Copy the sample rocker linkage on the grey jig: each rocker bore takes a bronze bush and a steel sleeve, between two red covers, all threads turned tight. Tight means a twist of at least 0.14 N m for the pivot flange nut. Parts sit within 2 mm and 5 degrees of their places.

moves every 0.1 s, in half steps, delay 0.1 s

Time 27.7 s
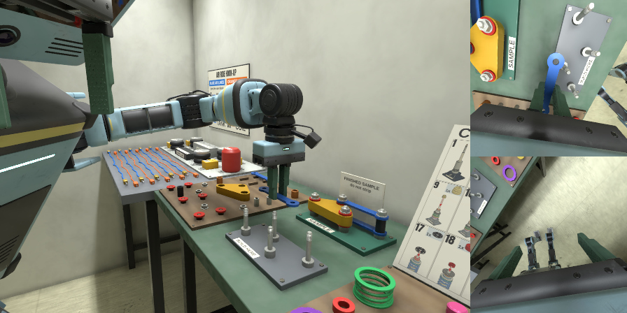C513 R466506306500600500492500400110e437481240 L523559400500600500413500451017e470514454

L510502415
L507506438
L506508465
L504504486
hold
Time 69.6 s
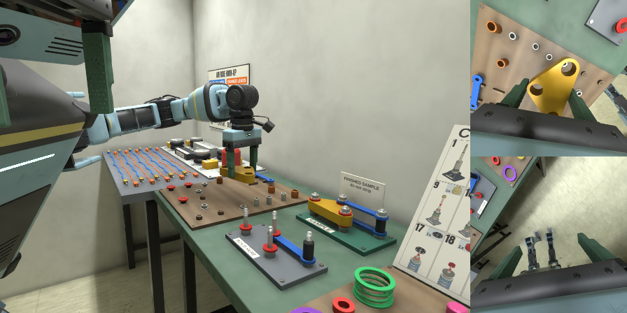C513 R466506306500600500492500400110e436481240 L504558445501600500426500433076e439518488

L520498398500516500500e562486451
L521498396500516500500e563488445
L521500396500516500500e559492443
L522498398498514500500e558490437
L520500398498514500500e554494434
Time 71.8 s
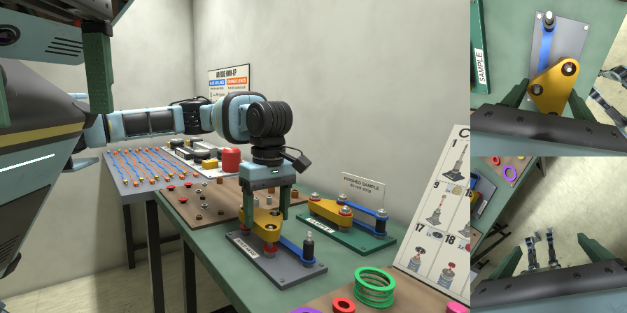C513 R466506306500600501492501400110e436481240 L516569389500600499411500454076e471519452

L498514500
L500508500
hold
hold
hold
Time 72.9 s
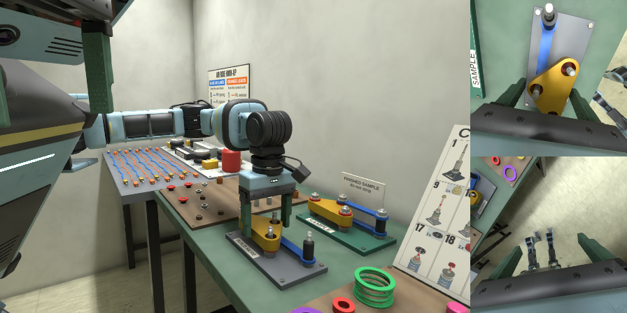C513 R466506306500600500492501400110e436481240 L515573389500600499411500454086e471520452

L500462500e498474500
L500446500
L505446511500492500460
L512464532502476500460
L523478557500460500460
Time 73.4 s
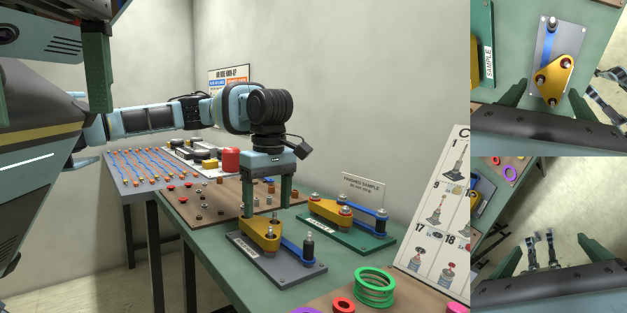C513 R466506306501600501492501400110e436481240 L516561390501600499414500449075e471515452

L535490581500450500467
L541498596500442500500
L542502602500436500500e482498532
L542500602500430500500e482494528
L544498602500426500500
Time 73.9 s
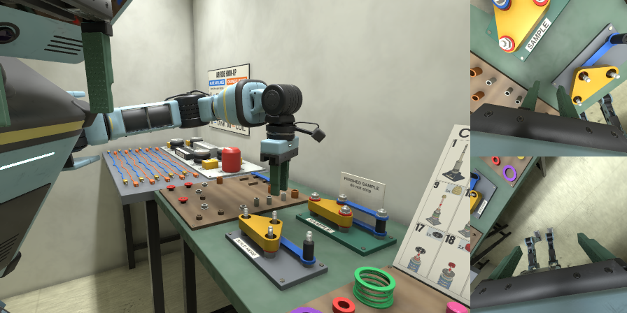C513 R466506306501600501492501400110e436481240 L526559414500600499452499412034e466514461

L542502602502428500500
L544500602502428498500
L542502602502432498500
L542506602500436500500
L539518591500444500500e514502482
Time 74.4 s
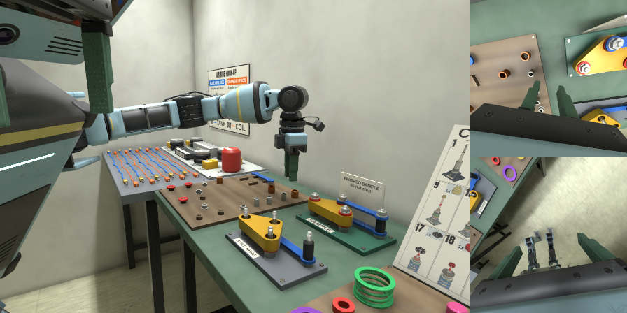C513 R466506306501600501492501400110e436481240 L538559442501600499517499402034e464515464

L533532575502454500500e513506477
L522538551502466498500
L511536526502482498500
L505524509500494498500
hold
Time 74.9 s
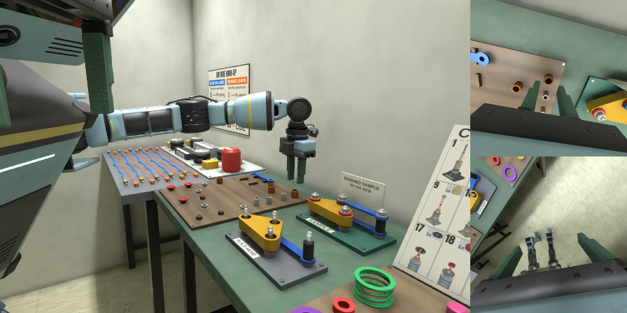C513 R466506306500600500492501400110e436481240 L544568457501600500549500413034e467518460

L500502500500500500500
hold
hold
L500508500
L500518500
L500528500
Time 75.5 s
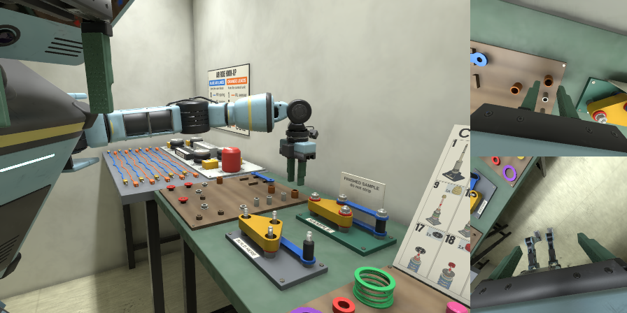C513 R466506306501600500492501400110e436481240 L544569457501600500549499413034e467519460

L500532498
L498524500
L500510500
L500504500
hold
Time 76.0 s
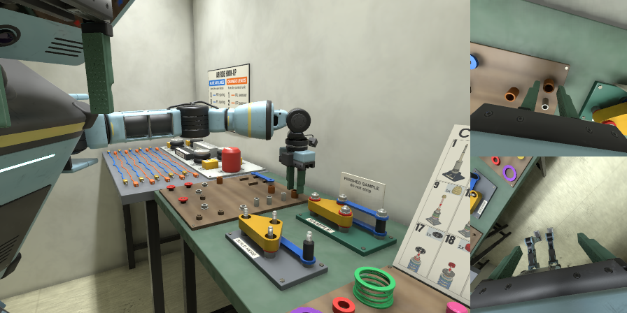C513 R466506306500600500492501400110e436481240 L544575457501600500549499413034e467522460

hold
L500500500500500500466
hold
hold
hold
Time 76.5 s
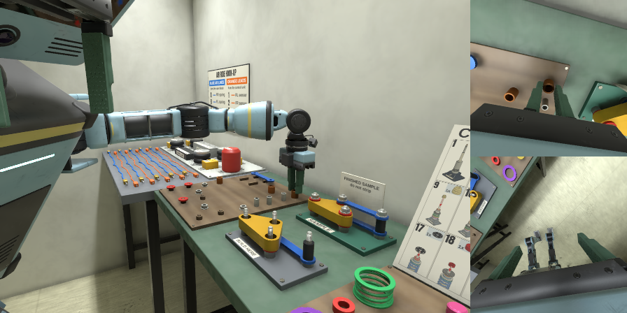C513 R466506306500600501492501400110e436481240 L544575457501600500549499413022e467522460

hold
hold
L500486500
L500468498
L497444494
L490426485
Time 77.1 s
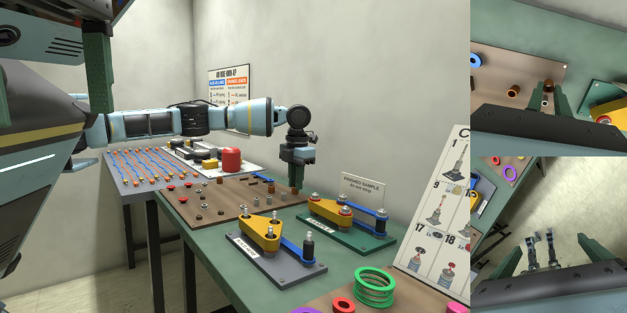C513 R466506306500600500492501400110e436481240 L544571457501600500549499413021e467520460

L476428465e488460517
L464442445e479468526
L450464427
L442484414
L439494408
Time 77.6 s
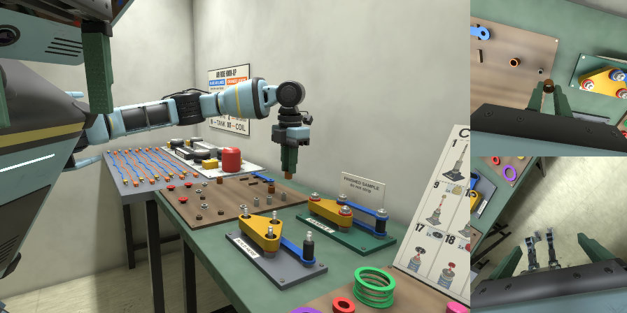C513 R466506306500600501492501400110e436481240 L535556443501600500549500413021e462513466

L439498408
L439500408e498496504
L439502408e502494496
L439500408e505492489
L439502408e512492481
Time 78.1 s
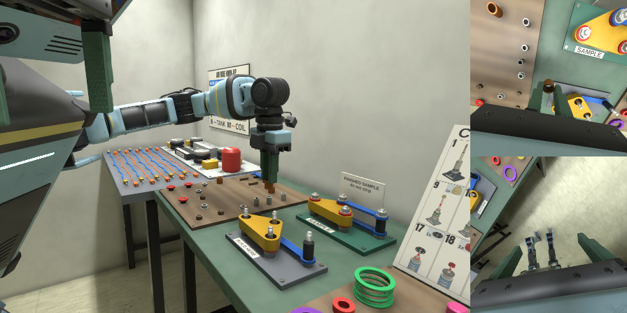C513 R466506306500600500492501400110e436481240 L518555418501600500549500413021e460512469

L444502415
L449506421
L464508445
L480514469
L491512489
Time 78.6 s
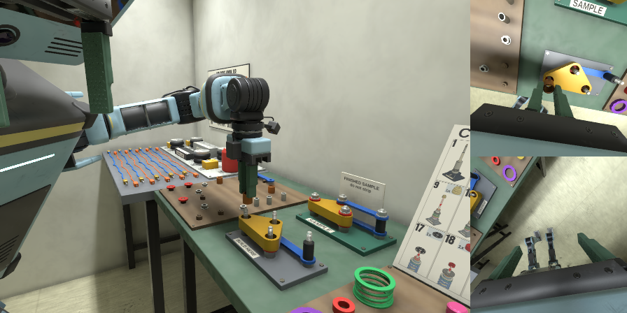C513 R466506306500600501492501400110e436481240 L505557399501600500549500413021e464511464

hold
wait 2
L502502500
L504508500
L502514500
L500518500
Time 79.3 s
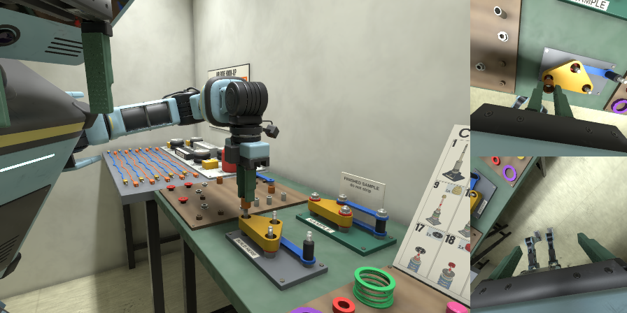C513 R466506306500600500492501400110e436481240 L505559398501600500549499413021e464512463

L500520502
L500520502
L500518500
L500516498
L500518500
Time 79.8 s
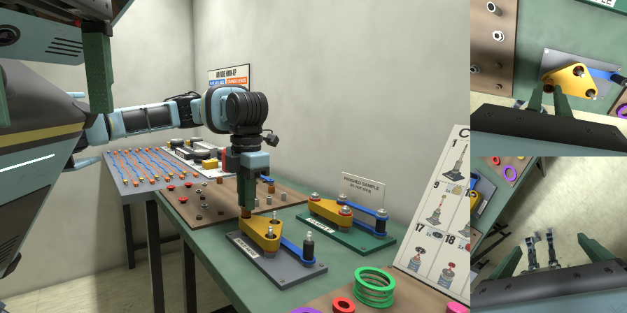C513 R466506306500600500492501400110e436481240 L505564398501600500549499413021e464515464

L498520500
L498516500
L500510500
hold
hold
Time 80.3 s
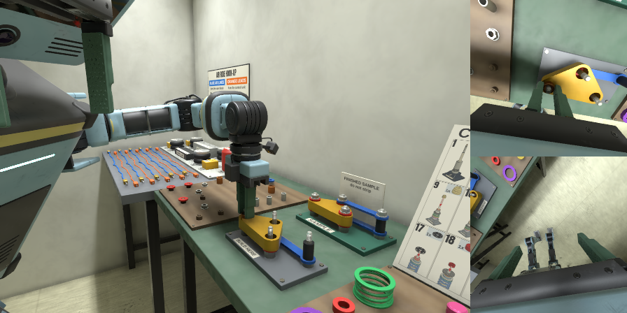C513 R466506306500600501492501400110e436481240 L505568398501600500549499413021e464517464

hold
L500500500500500500510
L500500500500500500509
hold
hold
L500494500
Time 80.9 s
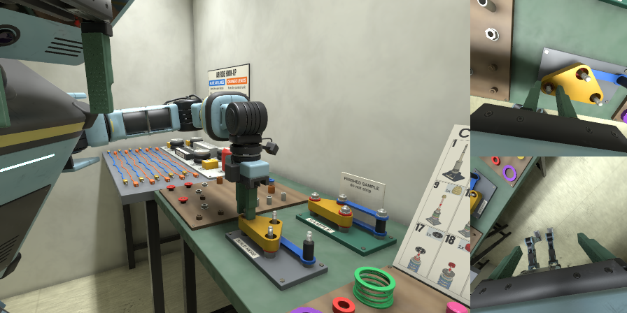C513 R466506306500600500492501400110e436481240 L505568398501600500549499413030e464517464

L500482500e500488498
L502470504500500500497e496480503
L502462514
L508464537
L514478564
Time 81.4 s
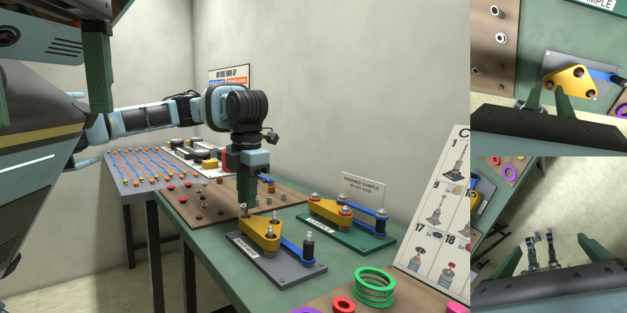C513 R466506306501600501492501400110e436481240 L505562400501600500549499413027e463514464

L518488587
L520496599
L522502603e460504544
L521510605e461504540
L519518595e466510532
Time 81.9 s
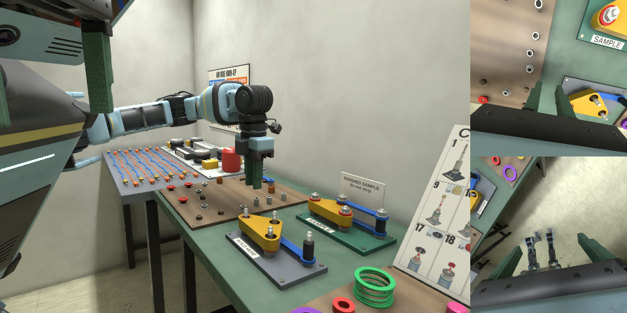C513 R466506306501600501492501400110e436481240 L510560426501600499549499413027e454515475

L515532574e477512523
L510536550e484514514
L505534527
L503520508
L500512502
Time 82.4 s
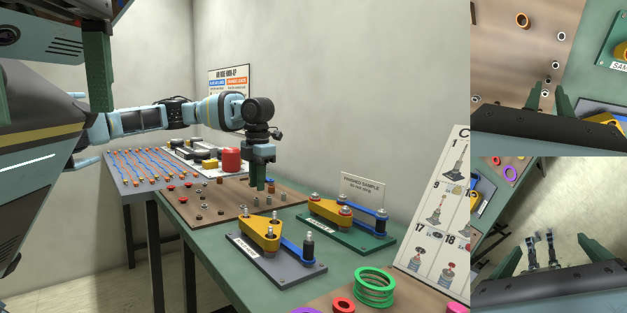C513 R466506306501600500492501400110e436481240 L513568440501600500549499413027e448518481

hold
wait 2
L500508498
L500518498
L500528500
L500532500
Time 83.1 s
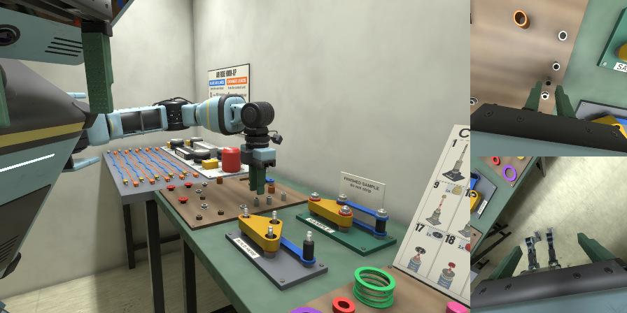C513 R466506306500600501492501400110e436481240 L513570440501600500549500413027e448519481

L500524500
L500510500
hold
L500502500500500500473
hold
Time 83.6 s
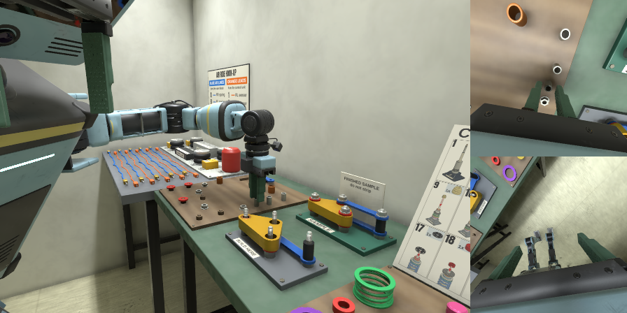C513 R466506306500600501492501400110e436481240 L514575440501600500549499413027e448521482

L500500500
hold
hold
hold
hold
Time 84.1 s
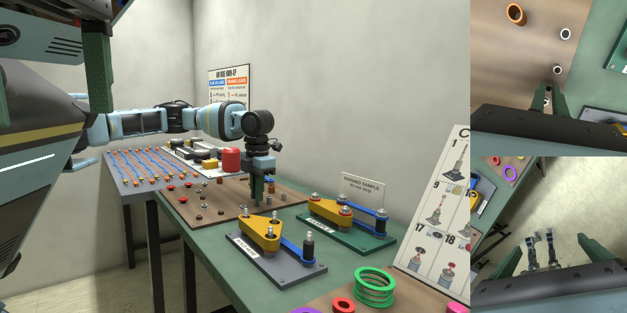C513 R466506306500600501492501400110e436481240 L514575440501600500549500413014e448521482

hold
L500488500
L500472498
L499448492
L496430483e507472493
L492428465e512470487
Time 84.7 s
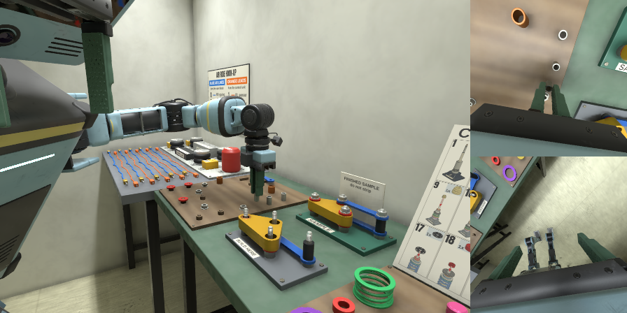C513 R466506306500600500492501400110e436481240 L513569440501600500549499413014e448519481

L489440444e521476480
L485460422e528476469
L481480407
L480492401
L478498397
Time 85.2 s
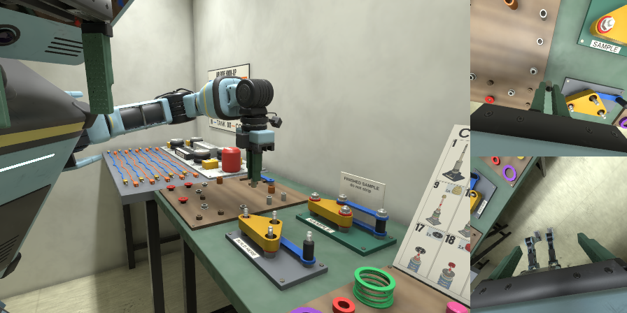C513 R466506306500600500492500400110e436481240 L510556423501600500549500413014e454513475

L481504405
L484506419e531494457
L489510444e519494472
L494512469
L497510488
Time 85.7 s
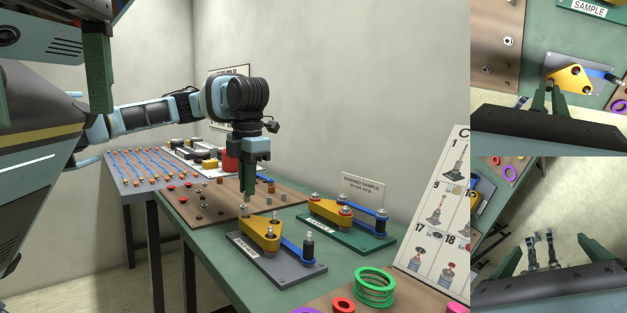C513 R466506306500600500492501400110e436481240 L505556400501600500549500413014e463511464

hold
hold
hold
L500502502
L500504502
L500510502
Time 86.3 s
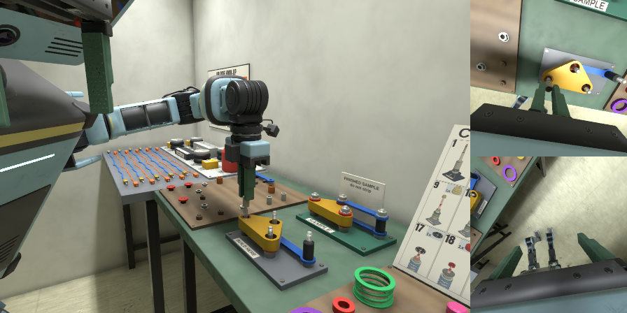C513 R466506306500600500492501400110e436481240 L505558398501600500549499413014e464512463

L500514500
L500516500
L500516500
L500516500
L500516500
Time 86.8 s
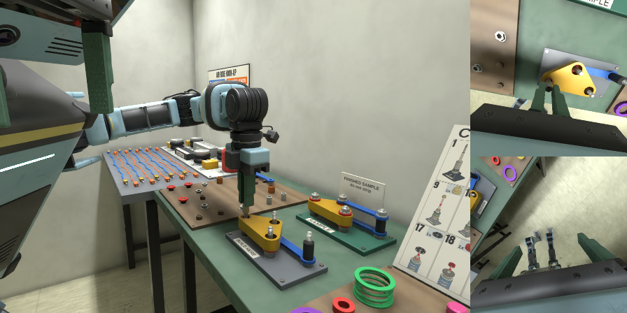C513 R466506306500600501492501400110e436481240 L505562398501600500549500413014e464513463

L500514500
L500514500
L500516500
L500520502
L500518502
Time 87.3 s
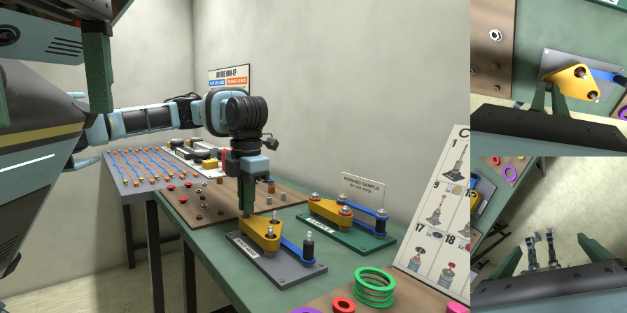C513 R466506306500600501492501400110e436481240 L505566398501600500549499413014e464515464

L500512500
hold
L502502500
hold
hold
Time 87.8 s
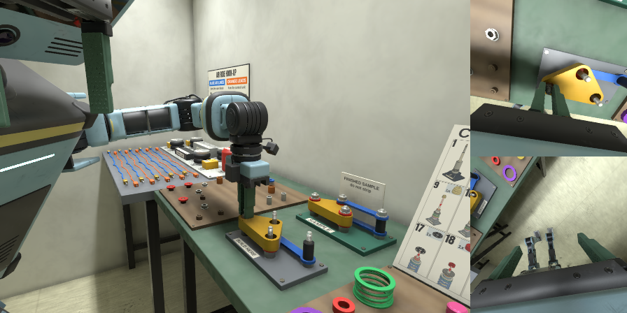C513 R466506306501600501492501400110e436481240 L505569398500600500549500413014e464517464

L500500500500500500510
L500500500500500500509
hold
hold
L500498500
L500488500
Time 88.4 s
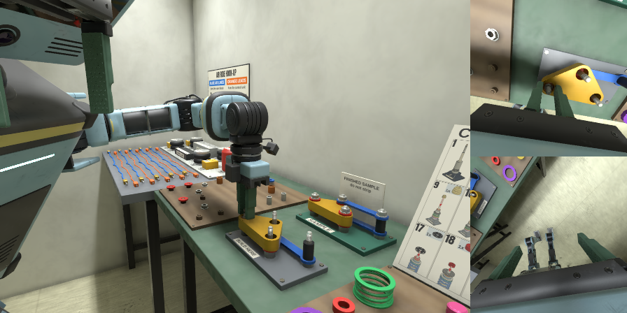C513 R466506306500600500492501400110e436481240 L505568398500600500549500413023e464517464

L500476502500500500511
L503466506
L506462517
L513470542e481484524
L522482569e474490533
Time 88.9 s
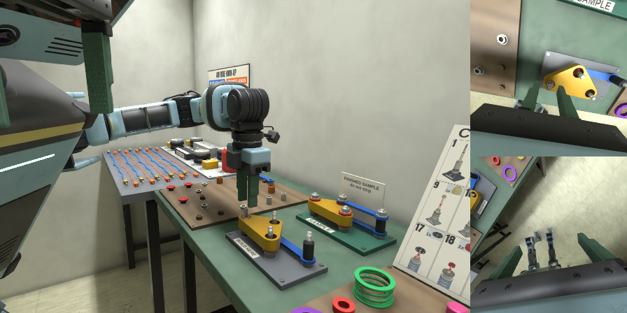C513 R466506306500600501492501400110e436481240 L506561401501600500548499413034e463514464

L528492588e469500539
L531498594e469504539
L531500596
L531500596
L531500596
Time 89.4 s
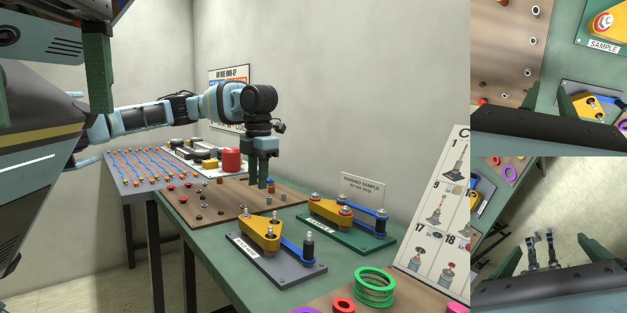C513 R466506306500600501492501400110e436481240 L513559426500600499549499413034e455514474

L532500599
L532500599500500500500
L531502596e489500511
L531508596e491498507
L529514592e498504502
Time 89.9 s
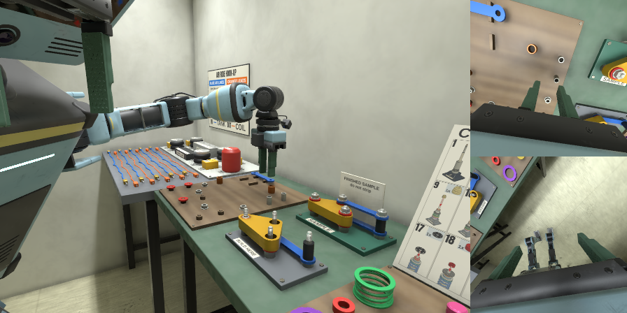C513 R466506306501600501492501400110e436481240 L522559452500600499548499413034e451516479

L525526578e500508500
L519536557
L510536531
L505526511
L502514504
